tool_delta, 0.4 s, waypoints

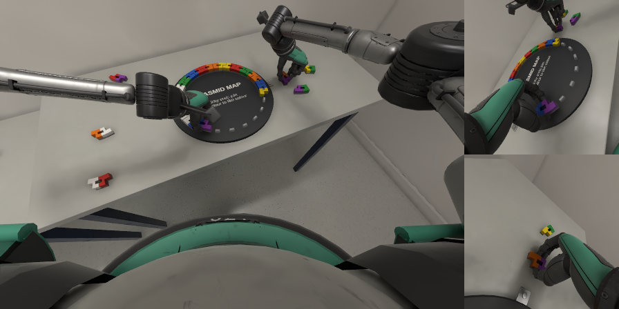R 205 430 548, 0 100 0, 91 0 41, 25, tips 15 27 124, 23 66 125, 7 66 125, -10 42 56, -22 41 51. L -87 403 306, -1 100 0, -32 0 -95, 25, tips 15 -27 124, 24 -66 125, 7 -67 125, -10 -43 56, -22 -42 51. Base. Head -2 58. Camera 449, 0 90 45, 100 0 0

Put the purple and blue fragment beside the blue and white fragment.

R500500500500500500485t501522493i499489497m499489496r500501500l500500500 L500500509500500500485t502479494i499512497m499509497r500500500l500500501 B500500500
